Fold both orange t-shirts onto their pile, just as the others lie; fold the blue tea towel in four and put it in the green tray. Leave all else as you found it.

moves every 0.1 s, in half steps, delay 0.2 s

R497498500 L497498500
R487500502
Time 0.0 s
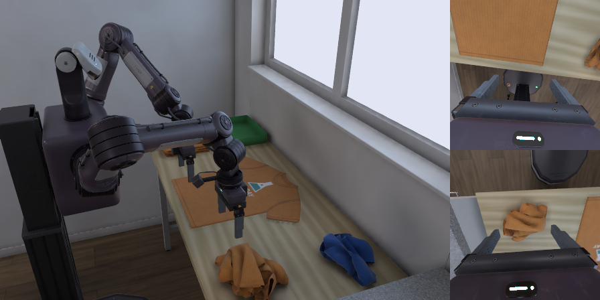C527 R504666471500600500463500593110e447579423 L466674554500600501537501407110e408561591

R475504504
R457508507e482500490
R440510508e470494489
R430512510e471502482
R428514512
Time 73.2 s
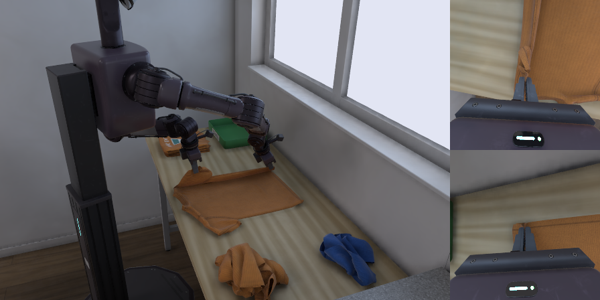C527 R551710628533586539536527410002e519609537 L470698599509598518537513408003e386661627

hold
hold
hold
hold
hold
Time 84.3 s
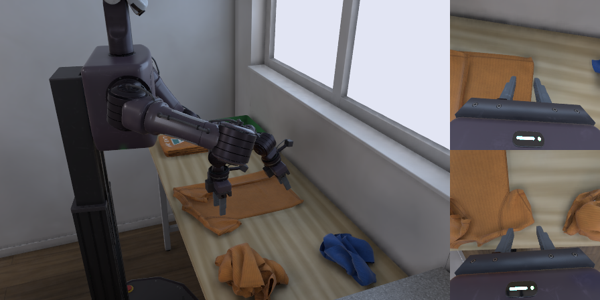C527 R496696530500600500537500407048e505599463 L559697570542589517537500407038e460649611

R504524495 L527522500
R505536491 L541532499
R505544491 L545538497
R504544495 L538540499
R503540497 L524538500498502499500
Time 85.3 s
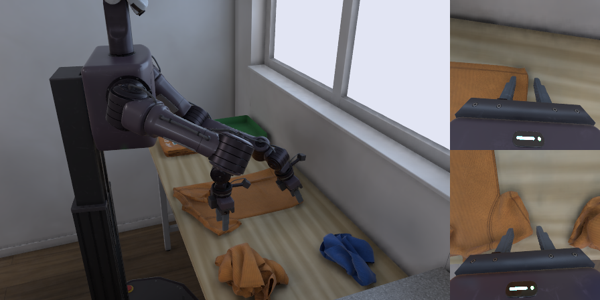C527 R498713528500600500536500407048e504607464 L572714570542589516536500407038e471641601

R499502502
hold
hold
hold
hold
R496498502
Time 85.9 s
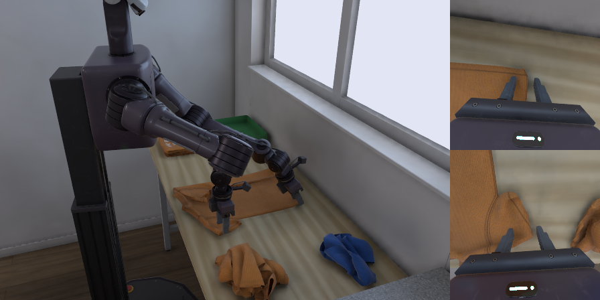C527 R498715528500600500537500407048e503608464 L572715570542589516536499407038e471641601

hold
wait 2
R499506502 L499504502
R499520502 L500514503
R497524500 L502514504
R497514500 L500510503
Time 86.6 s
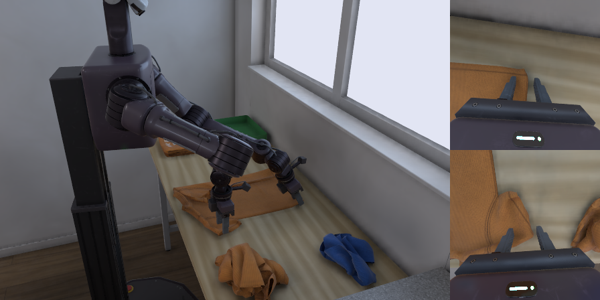C527 R498716528500600500536500407048e503609465 L572716570542589516536500407038e472640600

R499506502 L500506500
R497504500 L500504503
R497504500 L499506504
R500504500 L497506503500500500500
hold
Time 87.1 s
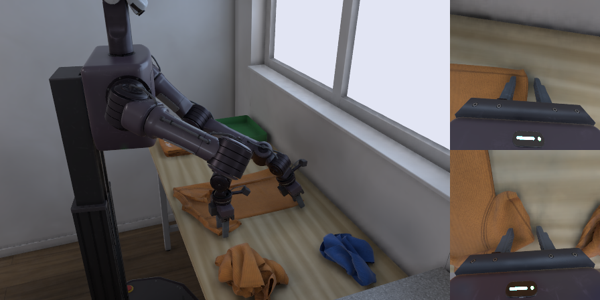C527 R498719528500600500537500407048e503611465 L573718570542589516536500407038e473639598

hold
R499502502498502499493 L496506505500500500494
R499502504 L496506507
R498502506500500500485 L495504509500500500488
R498502506 L494504510
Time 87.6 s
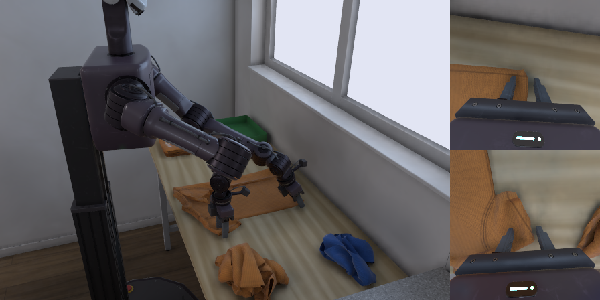C527 R498719529500600500536500407048e503611466 L573718570542589517536500407038e473639598

R496502505498500499482 L494504513497500500485
R496502505 L494506510
R496502505498500499490 L493506508500500500493
R496504505 L492506509
R497504503500500500494 L492506509499500502496
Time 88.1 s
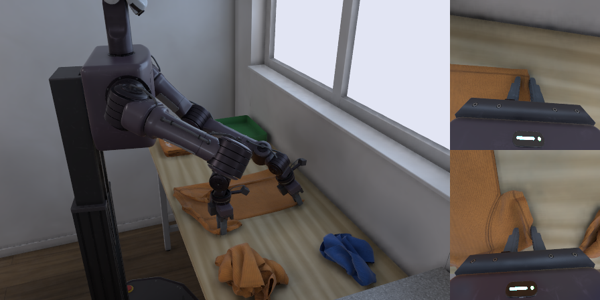C527 R497719530500600500536500407019e503611466 L573718572543589516536500407014e472640600

R496504505 L494508510
R496504505499500502495 L494508510500500500495
R498504506499500502495 L492508512
R497504503 L494508510
R497504503
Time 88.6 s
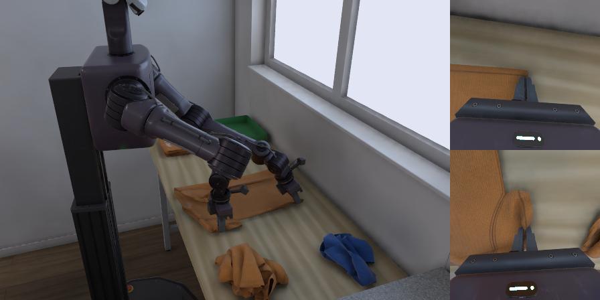C527 R497719531500600500536500407005e503612467 L572718573543589516536499407003e471641601

hold
hold
R496490505 L493504508499500502500
R495472506 L492498509496500502500
R495454512 L491490511492500501500
R490442518498500499500 L491478513489498498500
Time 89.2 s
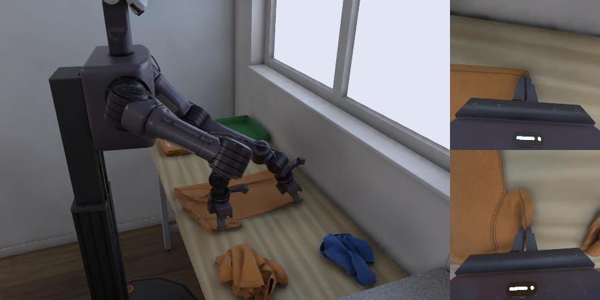C527 R496717532500600500536500407005e504611468 L572718574543589515536498407003e470642603

R486438525 L490470515487500494500
R485442532 L488468519487500494500
R481450542 L489468525487500497500
R478458550e521474555 L489470528487500497500
R477468554e521468567 L488476529487500494500
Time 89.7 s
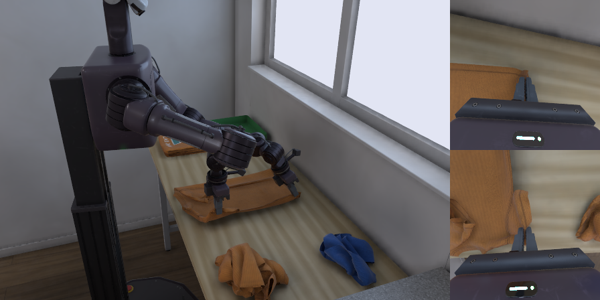C527 R493702539500600500536500407005e507606473 L570711578546589504536486408003e462647611

R475476555e517466571 L488482532488500495500
R473484558e512472574 L487488533488500495500
R471488560e504492568 L485492532488500495500
R471494560e495520560 L485496532488500495500
R471500560 L484500534488500495500
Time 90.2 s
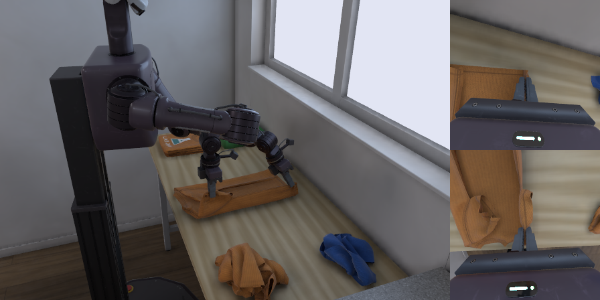C527 R487696553500600500536499407005e511599489 L567707586549587495535475410003e455651616

R473510558 L484506534487500494500
R473516558 L484512536487500494500
R474522557 L485514532486500495500
R475526553 L486516528486500495500
R478532550 L489518525487498494500
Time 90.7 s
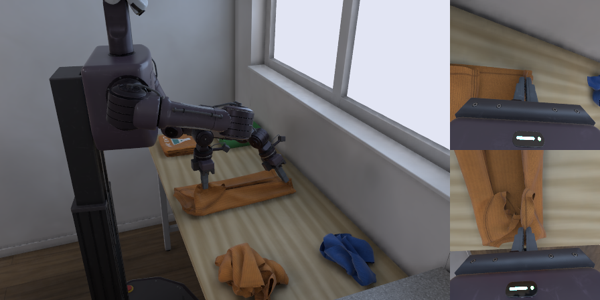C527 R479699572500600499536499407005e507605509 L563709597554583484534461414003e446654620

R477540547 L490518523487498494500
R481546539 L490520518488500495500
R485548532 L491520516488500495500
R490542520 L492516512490500496500
R494532510 L493510508493500496500
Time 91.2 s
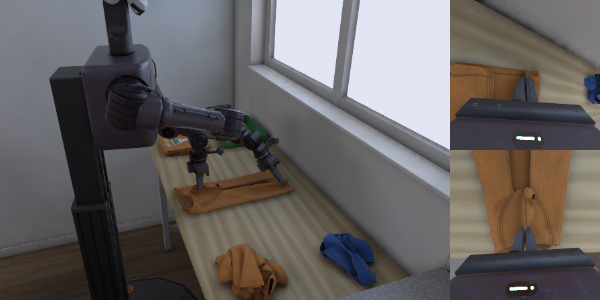C527 R474711584500600499536499407005e500612522 L560715603558577474532449420003e442655622

R497518503 L497504500
hold
hold
hold
hold
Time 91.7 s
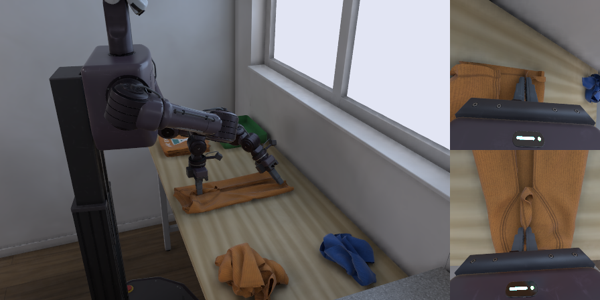C527 R474715586500600500536499407005e498615524 L560717604559575472531446422003e441655622

hold
R498498496
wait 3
R500488494 L500488494502500501500
R501474490 L501478490504500501500
R505464483 L505470483507500501500
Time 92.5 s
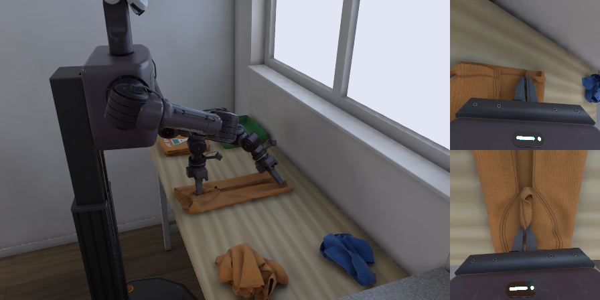C527 R474714585500600499536499407005e498614523 L560716604559576472532446422003e442655622

R508460475502500501500 L507468474509502502500
R511462470 L511472467510502504500
R513470464 L512482465509500502500
R514478459 L513488461507500501500
R513488461498500499500 L512494462504500501500
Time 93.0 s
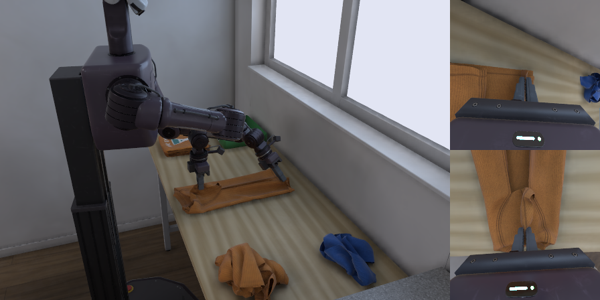C527 R477705579500600501536501407005e504609516 L563709597557579477532453417003e444655620

R504510480493500496500 L504508480498500499500
R496532502486500495500 L498520499493500496500
R491542516483500495500 L494526513488500495500
R490540520484500494500 L491524513488500495500
R491532516487498494500 L492518509490500496500e501498508
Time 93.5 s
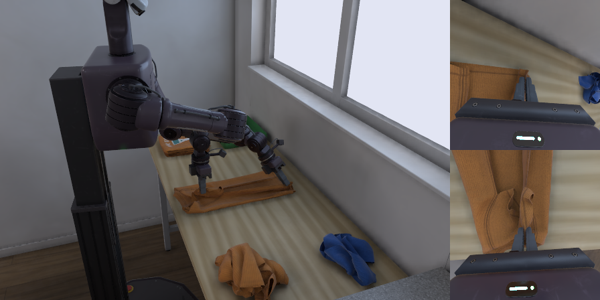C527 R478709575502600492536491407005e501611520 L564712593558577475531450419003e445655618

R494520510490498494500 L496510505494500498500
R497508503
R498502499
L498498496
hold
